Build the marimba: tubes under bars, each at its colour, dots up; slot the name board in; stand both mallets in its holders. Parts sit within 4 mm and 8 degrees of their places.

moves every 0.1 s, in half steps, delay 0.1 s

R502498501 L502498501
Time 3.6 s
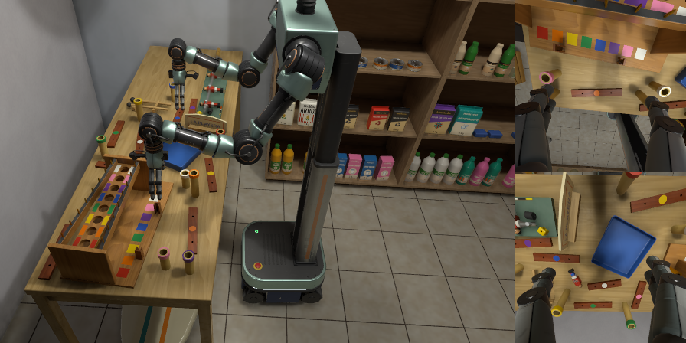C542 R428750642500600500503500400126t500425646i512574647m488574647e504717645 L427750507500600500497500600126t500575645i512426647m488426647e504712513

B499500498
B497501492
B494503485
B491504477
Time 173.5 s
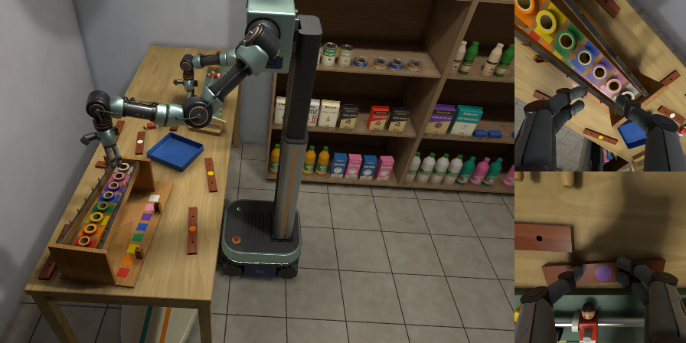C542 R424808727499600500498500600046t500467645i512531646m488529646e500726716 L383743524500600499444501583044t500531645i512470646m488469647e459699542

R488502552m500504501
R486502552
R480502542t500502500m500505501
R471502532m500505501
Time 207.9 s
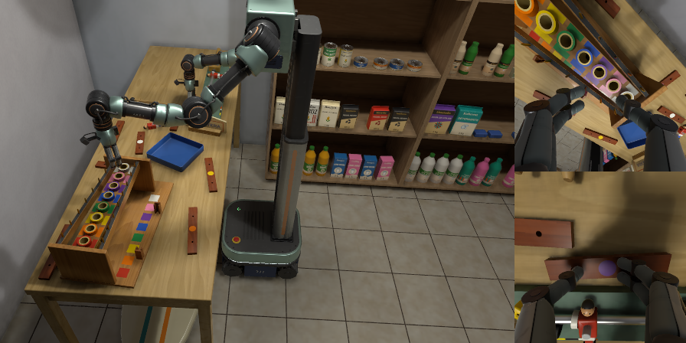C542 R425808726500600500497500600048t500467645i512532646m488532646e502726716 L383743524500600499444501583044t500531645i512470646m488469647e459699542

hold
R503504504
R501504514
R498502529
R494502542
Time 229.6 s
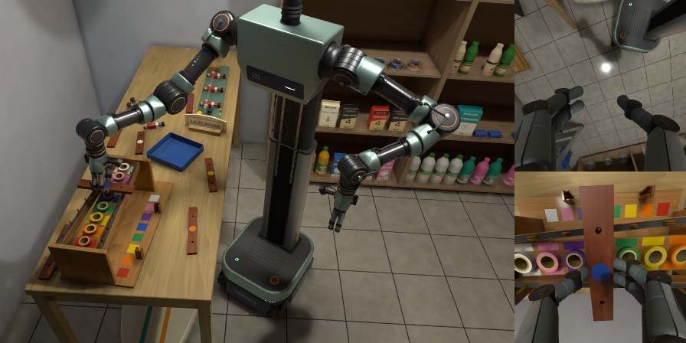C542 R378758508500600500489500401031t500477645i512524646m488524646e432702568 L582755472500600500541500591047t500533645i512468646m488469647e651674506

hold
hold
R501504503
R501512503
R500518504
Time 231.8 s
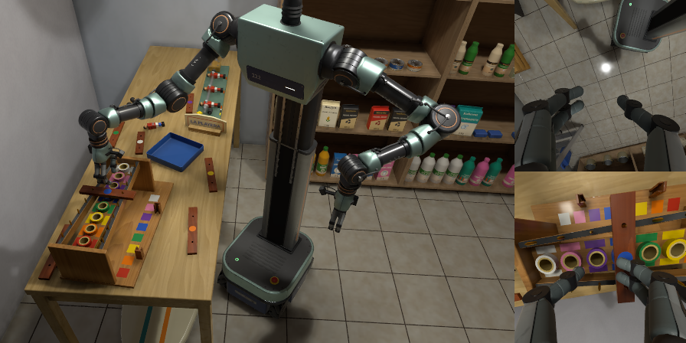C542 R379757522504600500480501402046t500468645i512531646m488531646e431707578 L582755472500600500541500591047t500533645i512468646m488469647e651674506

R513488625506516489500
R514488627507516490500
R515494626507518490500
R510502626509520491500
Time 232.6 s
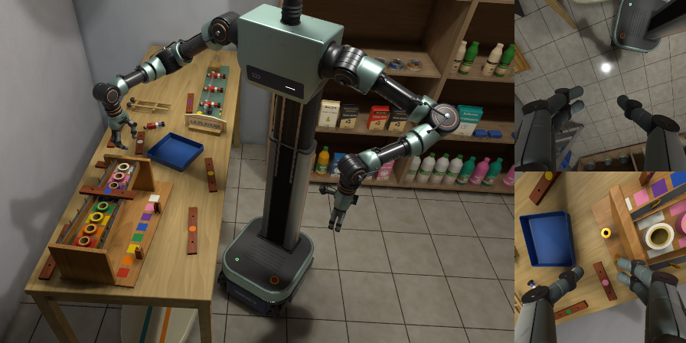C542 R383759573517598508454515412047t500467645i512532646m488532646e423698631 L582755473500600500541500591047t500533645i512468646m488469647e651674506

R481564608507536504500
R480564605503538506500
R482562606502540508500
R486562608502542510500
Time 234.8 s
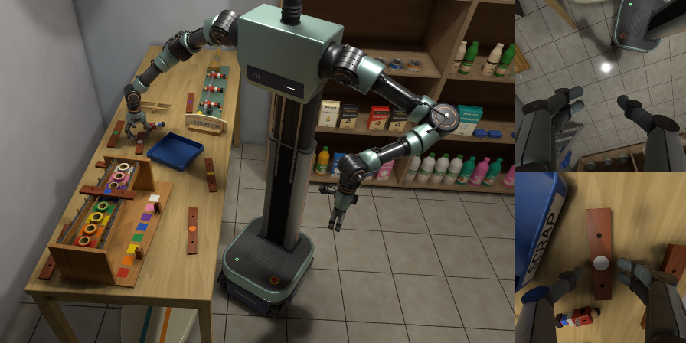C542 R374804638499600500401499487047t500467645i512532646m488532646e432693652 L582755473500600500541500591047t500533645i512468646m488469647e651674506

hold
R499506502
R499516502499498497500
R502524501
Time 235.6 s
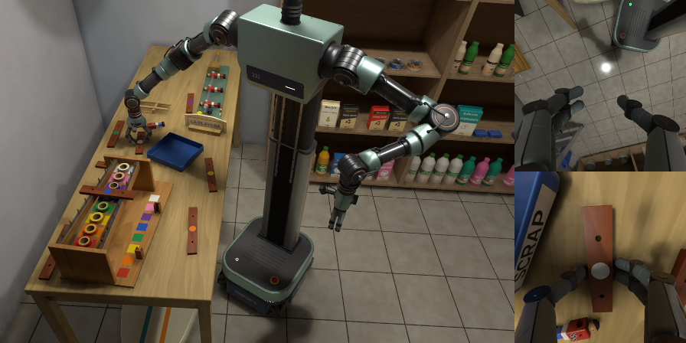C542 R374810638500600500401500486043t500470645i512529646m488530646e433700646 L582755473500600500541500591047t500533645i512468646m488469647e651674506

R502504501t500504500i500495500m500496500
Rt500504500m500496500
Rt500504500i500496500m500496500
Rt500499500i500501500m500496500
Rt500503500i500498500m500499500
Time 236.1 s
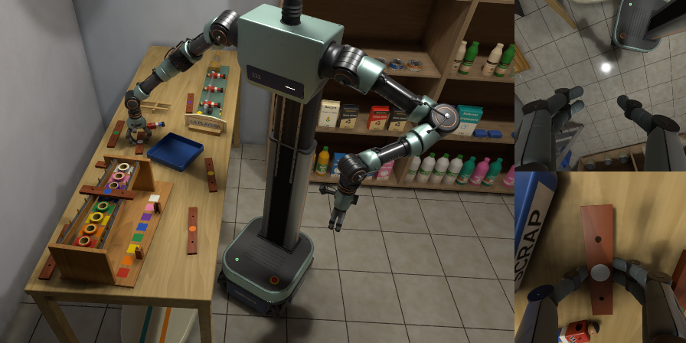C542 R374811638500600500401500486034t500474645i512525647m488525646e433701645 L582755473500600500541500591047t500533645i512468646m488469647e651674506

Rt500508498i500494499m500495499
Rt500514496i500490498m500492498
R501498503t500514495i500489497m500490497
R501486503t500514495i500488497m500489497
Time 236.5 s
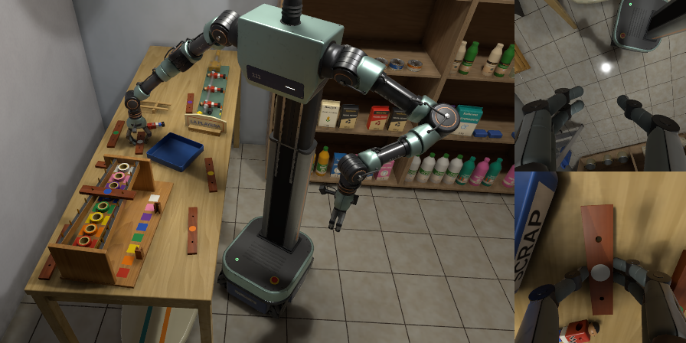C542 R374811638500600500401500486031t500476645i512524646m488524646e433701645 L582755473500600500541500591047t500533645i512468646m488469647e651674506

R500470500m500488497
R498450483501492498500t500513496
R497434460500484496500
R495424432500472491500
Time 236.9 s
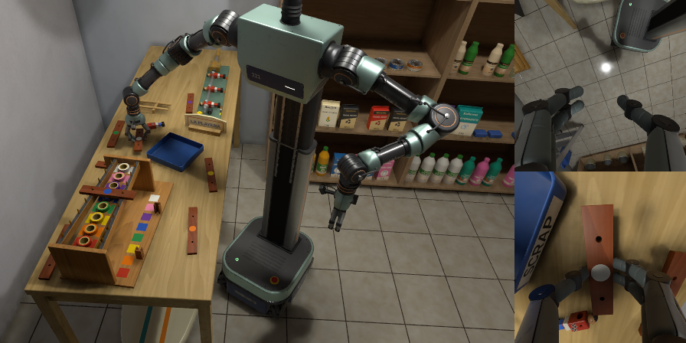C542 R373804635501600500402501482031t500476645i512524646m488524646e432696649 L582755473500600500541500591047t500533645i512468646m488469647e651674506

R497426412500462487500
R501428396502452488500
R508432396504448488500
R513436398502448492500
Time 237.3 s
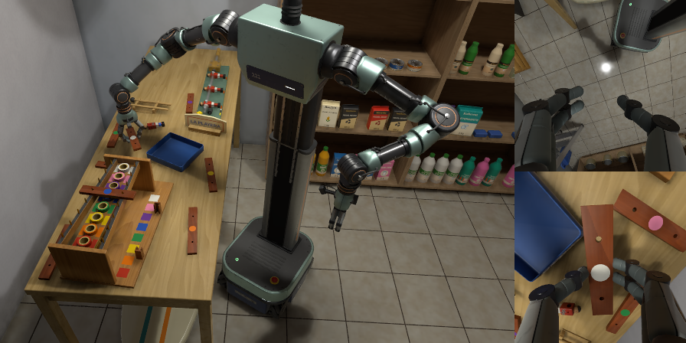C542 R373788616509600503412509454031t500476645i512524646m488524646e426688649 L582755473500600500541500591047t500533645i512468646m488469647e651674506

R515434395501446494500
R518434398500448496500
R520432399496450498500
R523430401494454499500
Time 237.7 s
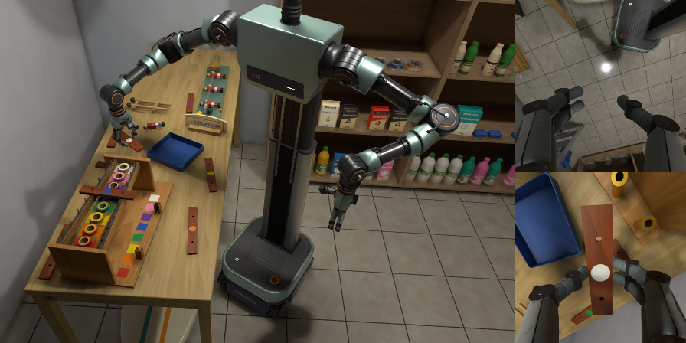C542 R376774593510599508437513423031t500476645i512524646m488524646e424691643 L582755473500600500541500591047t500533645i512468646m488469647e651674506

R524428400493456501500
R524432400494458503500
R521438400493460505500
R516454398492462507500
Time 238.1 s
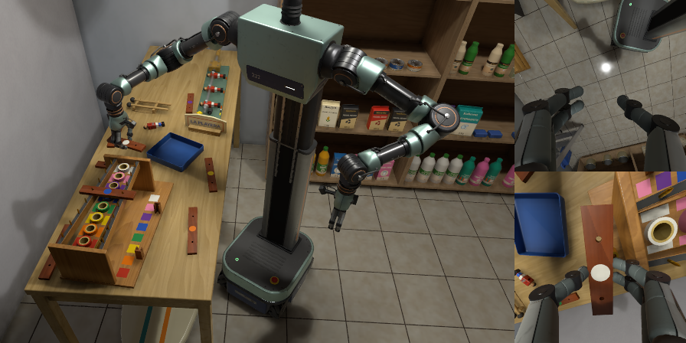C542 R381760571506600506465508407031t500476645i512524646m488524646e423697634 L582755473500600500541500591047t500533645i512468646m488469647e651674506

R511474399492468507500
R509492412493476505500
R507504436494484503500
R505514464496490503500
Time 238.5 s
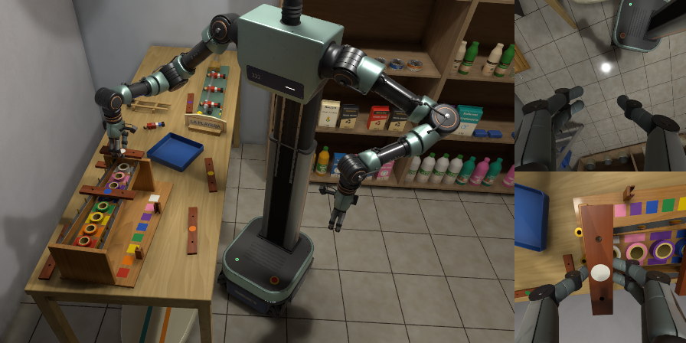C542 R383755551501600502486502401031t500476645i512524646m488524646e427708616 L582755472500600500541500591047t500533645i512468646m488469647e651674506

R504518488
R502512501497500501500
R500504504
hold
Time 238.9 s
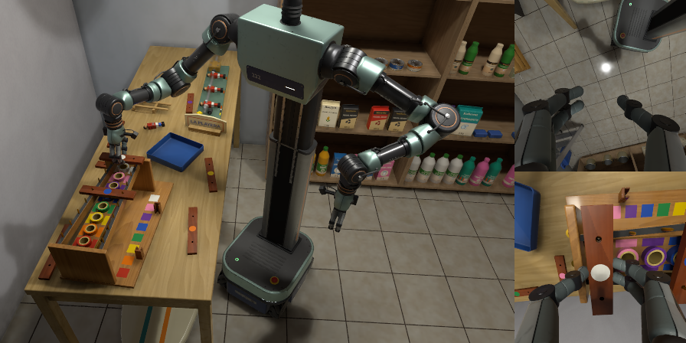C542 R383758547500600500489500401031t500476645i512524646m488524646e429711611 L582755473500600500541500591047t500533645i512468646m488469647e651674506

hold
hold
R502502501
R502508501497500501500
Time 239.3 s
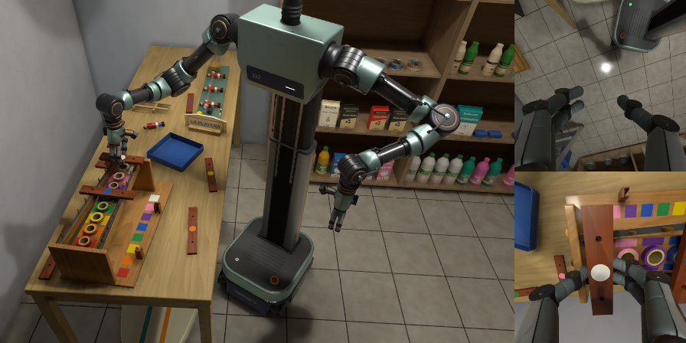C542 R383759547500600500489500401031t500476645i512524646m488524646e429711611 L582755472500600500541500591047t500533645i512468646m488469647e651674506

R501514503
R501516503
R501520503
R502520501t500510497i500491498m500492498
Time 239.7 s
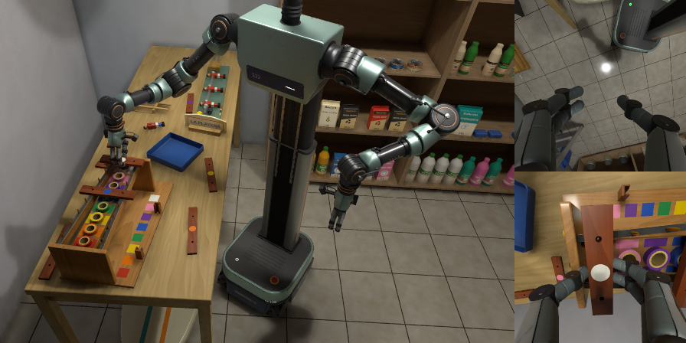C542 R383762547500600499489499401031t500476645i512524646m488524646e430712612 L582755473500600500541500591047t500533645i512468646m488469647e651674506

R502514501t500503499i500497499m500497499
Rt500499500i500501500m500501500
R501500503t500498500i500502500m500502500
Rt500498500i500503500m500503500
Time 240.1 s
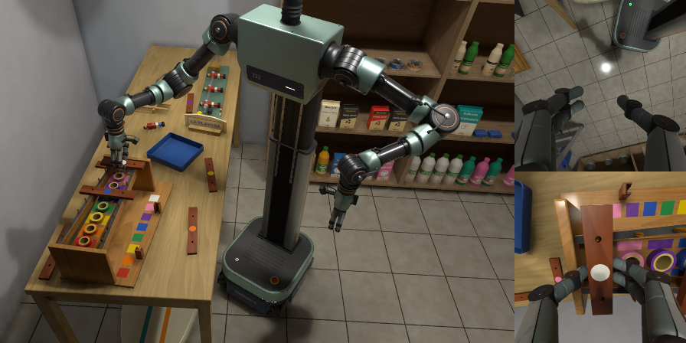C542 R383765547500600499489499401034t500474645i512525647m488525647e431713611 L582755472500600500541500591047t500533645i512468646m488469647e651674506

Ri500502500m500502500
Ri500501500m500501500
hold
Rt500499500
R500498504
hold
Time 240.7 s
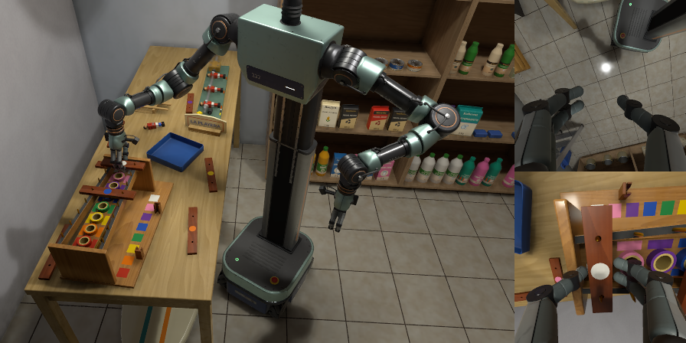C542 R383765547500600499489499401037t500473645i512527647m488527647e431713611 L582755472500600500541500591047t500533645i512468646m488469647e651674506

hold
Rt500498500
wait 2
R501480503499500502500
R504464505
R512458507500502500500
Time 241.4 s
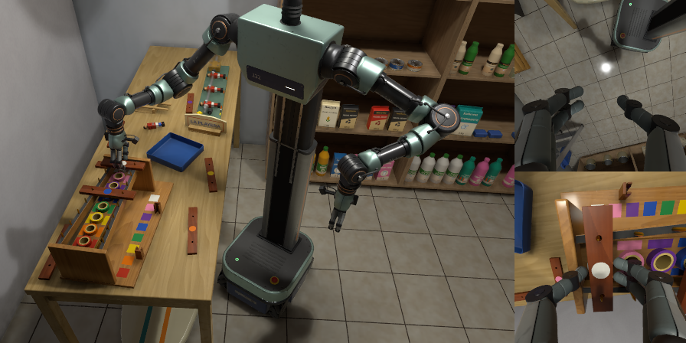C542 R383763547499600499489499401038t500472645i512527647m488527647e431712612 L582755472500600500541500591047t500533645i512468646m488469647e651674506

R527462510501506498500t500495500i500505500m500504500
R559472518503512499500m500505500
R590484527504518502500
R609496538504524502500
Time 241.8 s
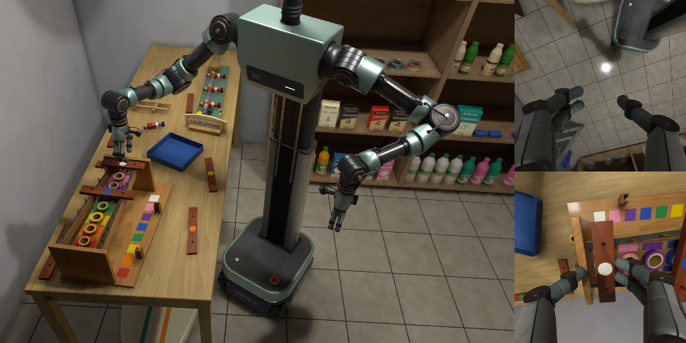C542 R389756549499600500484500401044t500469645i512530647m488530647e430711617 L582755472500600500541500591047t500533645i512468646m488469647e651674506

R615510543502528501500
R613528544501532503500
R609542547499538502500
R599554548498542499500
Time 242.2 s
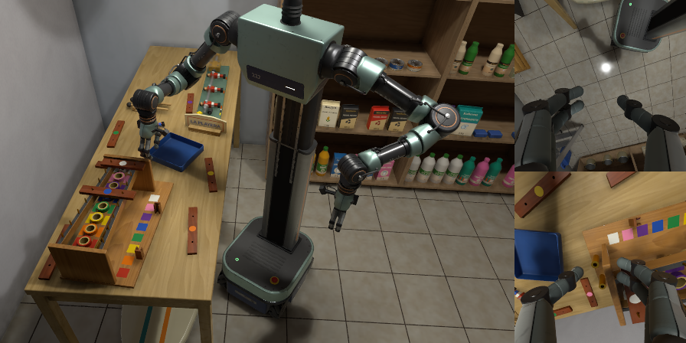C542 R413758558497600502464500407048t500467645i512532647m488532647e440714631 L582755473500600500541500591047t500533645i512468646m488469647e651674506

R594566550499548497500
R590572552500550496500
R587574553499552497500
R586574555498554499500
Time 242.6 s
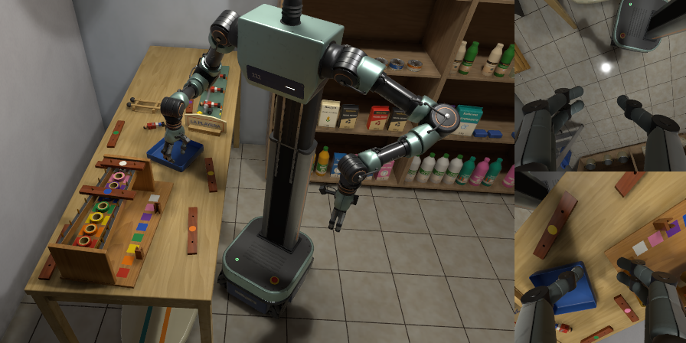C542 R434772568498600502435501424048t500467645i512532647m488532647e460718643 L582755472500600500541500591047t500533645i512468646m488469647e651674506

R585572554497554501500
R585574554497556501500
R582572550496554500500
R568566543498544499500
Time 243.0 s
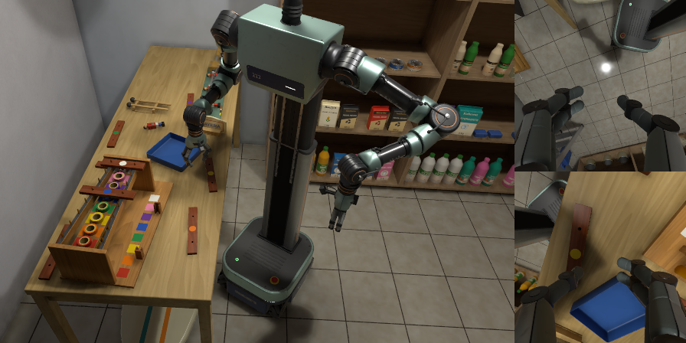C542 R453789580499600501409499458048t500467645i512532647m488532647e487717650 L582755473500600500541500591047t500533645i512468646m488469647e651674506

R548560533498530499500
R523548517500516500500
R506534506
R499518502
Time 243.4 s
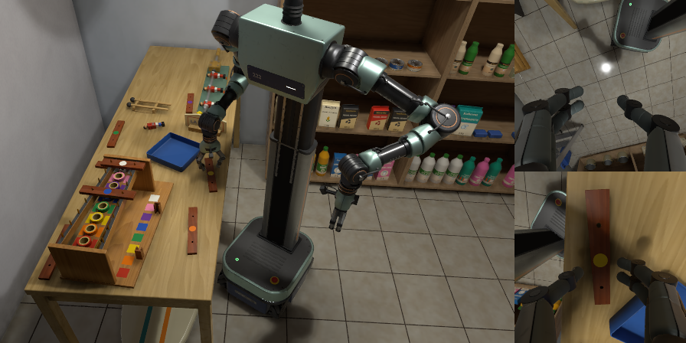C542 R464802587499600500402499481048t500467645i512532647m488532647e501714651 L582755473500600500541500591047t500533645i512468646m488469647e651674506

hold
hold
hold
R498514499498500499500
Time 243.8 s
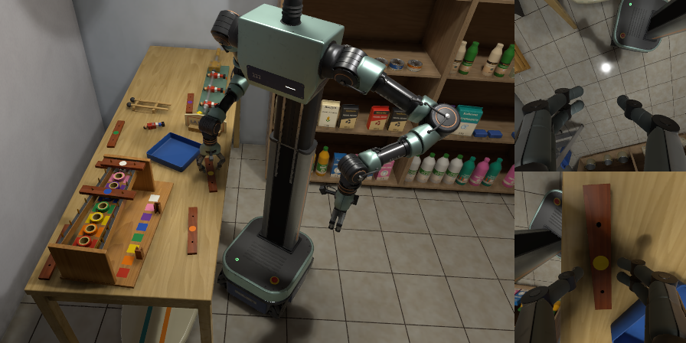C542 R464804587499600500402499481048t500467645i512532647m488532647e501714650 L582755473500600500541500591047t500533645i512468646m488469647e651674506

R496530498t500503500i500496500m500496500
R498534499t500504500i500495500m500495500
R500528500t500504500i500495500m500495500
R499516502t500504500i500495500m500495500
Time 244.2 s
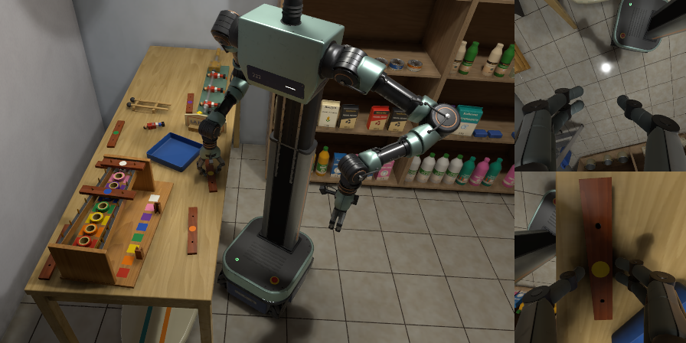C542 R464810586500600500402500481042t500470645i512529647m488529647e500716648 L582755473500600500541500591047t500533645i512468646m488469647e651674506

R499506502t500504500i500495500m500495500
Rt500504500i500495500m500495500
R499502502501500498500t500504500i500495500m500495500
Rt500499500i500499500m500499500
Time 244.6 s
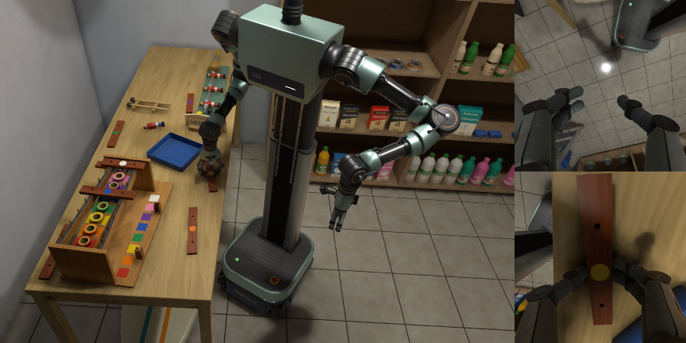C542 R464811586499600499402499481034t500474645i512525647m488524647e500716647 L582755473500600500541500591047t500533645i512468646m488469647e651674506

Rt500505499i500496499m500496499
R501502503t500511497i500492498m500493498
Rt500515496i500490497m500490497
R501498503i500490497m500490497
R503488504t500514496i500488497m500488497
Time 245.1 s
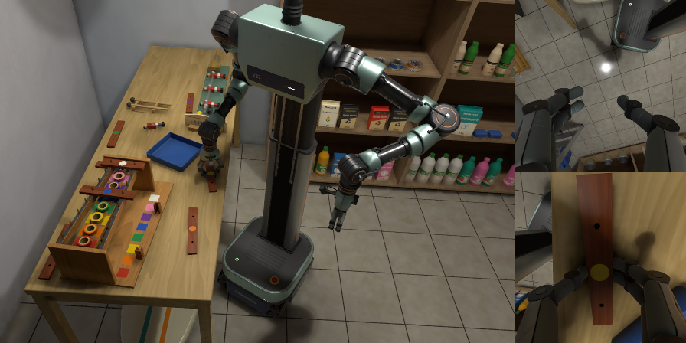C542 R464811586500600500402500481032t500475645i512524647m488523646e500717647 L582755473500600500541500591047t500533645i512468646m488469647e651674506

R500474500
R492470485
R484472466501498498500
R476474439
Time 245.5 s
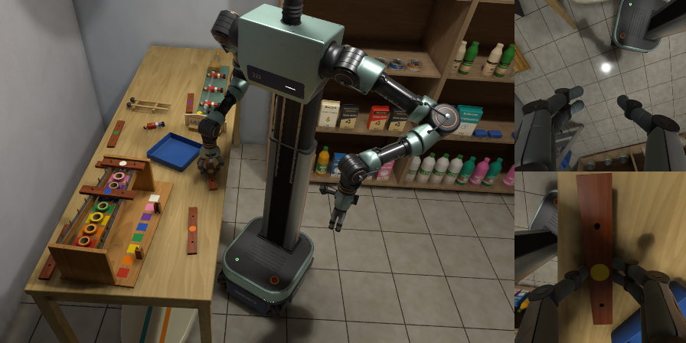C542 R464807585500600500402500481031t500475645i512523647m488523647e500716648 L582755473500600500541500591047t500533645i512468646m488469647e651674506

R470472420
R470474420
R475478432
R482482452499500502500
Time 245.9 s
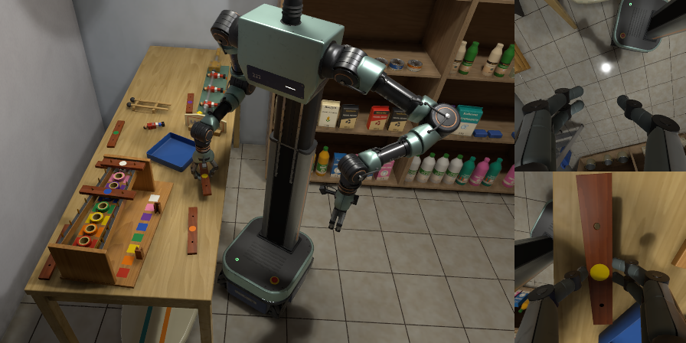C542 R458802570501600500402501480031t500475645i512523647m488523647e497723636 L582755472500600500541500591047t500533645i512468646m488469647e651674506

R490488472
R494494490
hold
hold
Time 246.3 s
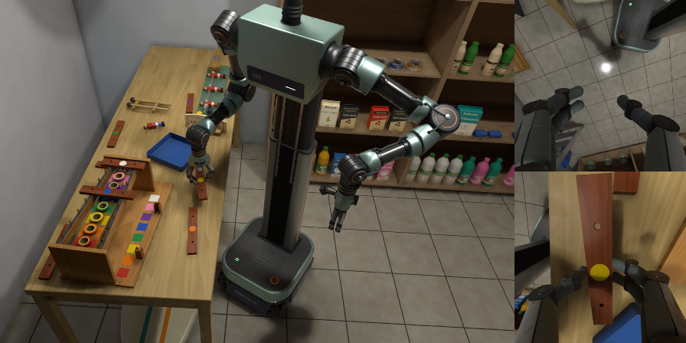C542 R455799562500600500402500480031t500475645i512523647m488523647e496726629 L582755472500600500541500591047t500533645i512468646m488469647e651674506

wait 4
R499500502
hold
hold
hold
B503498505
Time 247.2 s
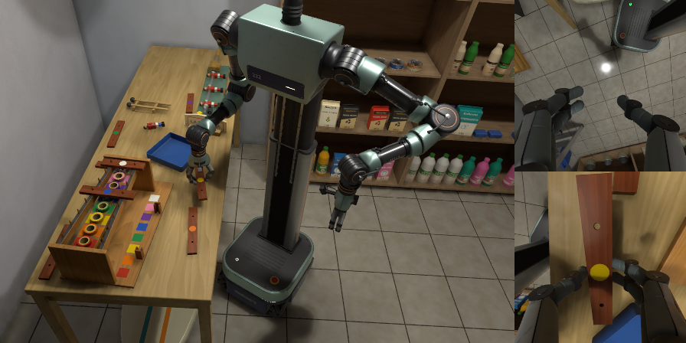C542 R455799562500600500402500480031t500475645i512523647m488523647e496726629 L582755472500600500541500591047t500533645i512468646m488469647e651674506

B511494519
B521490535
B526488544
B524489540
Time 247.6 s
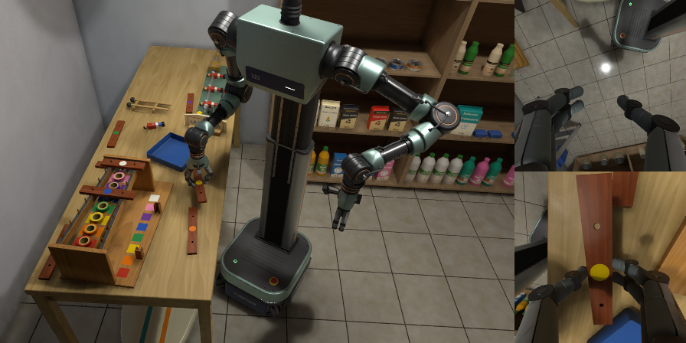C542 R454799556500600500403500475031t500475645i512523647m488523647e490726624 L585755473499600500536501593047t500533645i512468646m488469647e651675510

B515493525
hold
hold
hold
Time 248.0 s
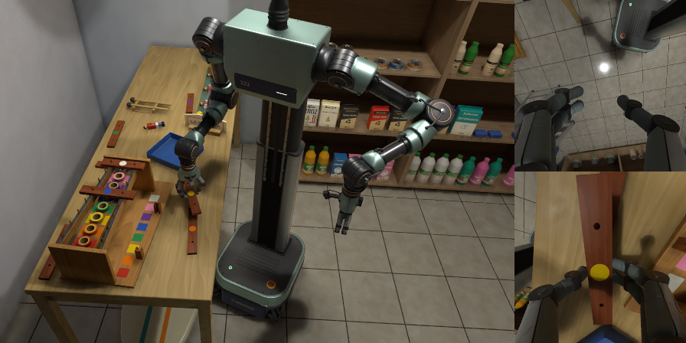C542 R448800542501600501405501467031t500475645i512523647m488523647e481726615 L585755470500600500528500596047t500533645i512468646m488469647e650674514

hold
hold
hold
hold
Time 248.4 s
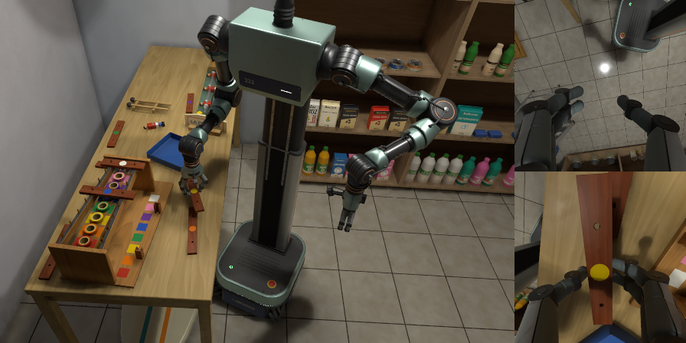C542 R450799545500600500405500468031t500475645i512523647m488523647e481726616 L588755473499600500528500596047t500533645i512468646m488469647e651674514

hold
hold
hold
R492484494500496500500
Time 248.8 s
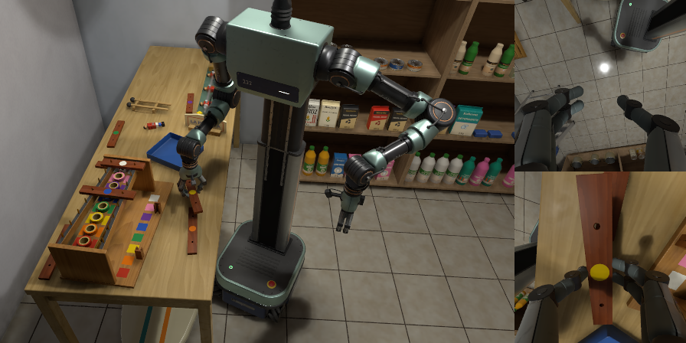C542 R449800544500600500405500468031t500475645i512523647m488523647e481726615 L587755472500600500528500596047t500533645i512468646m488469647e650674514

R480466478498490499500
R466444462498482499500
R459426449497474501500
R454414442499472502500
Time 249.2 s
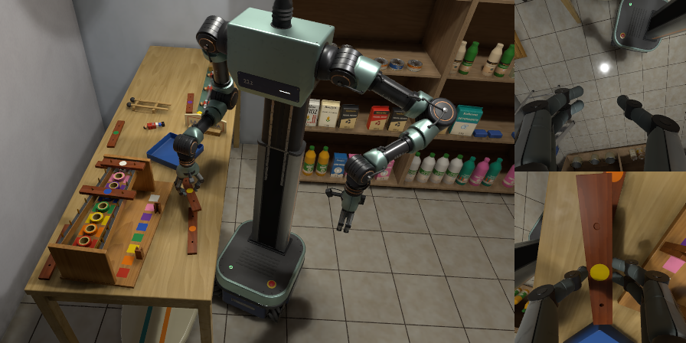C542 R446793539500600499408500461031t500475645i512523647m488523647e477727612 L587755472500600500528500596047t500533645i512468646m488469647e650674514

R450408437498470504500
R450408437498470508500
R445410437496470512500
R440418439497470514500
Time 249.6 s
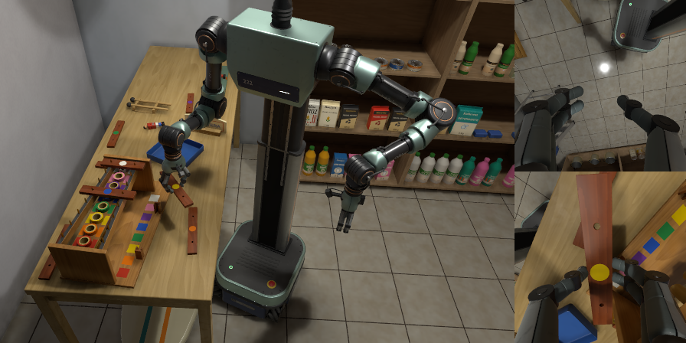C542 R435773525497600497419496441031t500475645i512523647m488523647e466730599 L587755472500600500528500596047t500533645i512468646m488469647e650674514

R431422434496466516500
R420442433501462512500
R410462431506460506500
R400476433509460500500
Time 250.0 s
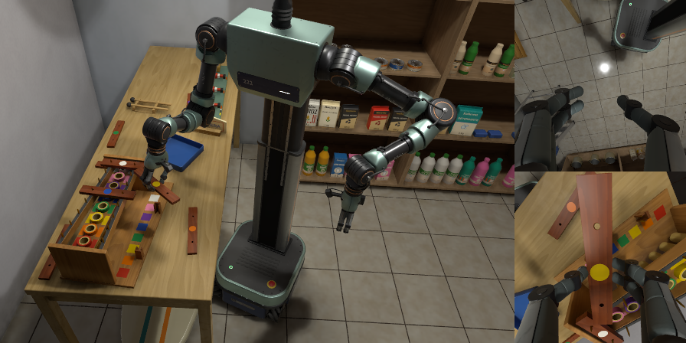C542 R420758511489599494438488423031t500475645i512523647m488523647e453729583 L587755472500600500528500596047t500533645i512468646m488469647e650674514

R394486435512460495500
R400492440512464490500
R407490441511468488500
R415494448506470489500
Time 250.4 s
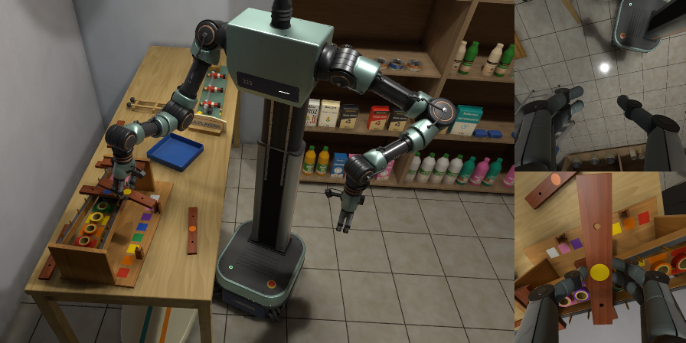C542 R398754496493600500463498407031t500475645i512523647m488523647e436718564 L587755472500600500528500596047t500533645i512468646m488469647e651674514

R417498451499470493500
R430504461496476495500
R447506472495482497500
R467512485496488500500
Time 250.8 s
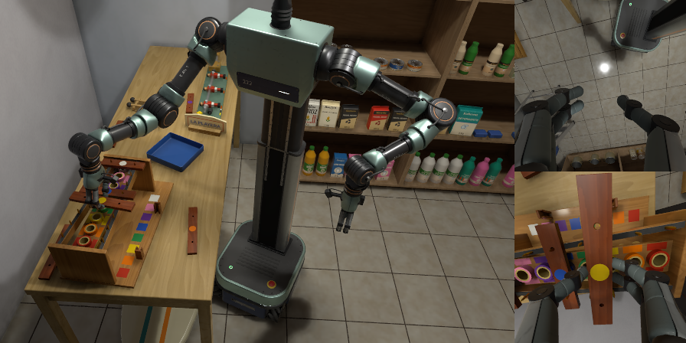C542 R380754485500600502483502401031t500475645i512523647m488523647e425704549 L587755472500600500528500596047t500533645i512468646m488469647e651674514

R486518497
R497514501499498502500
R502504501
R501500503499500502500
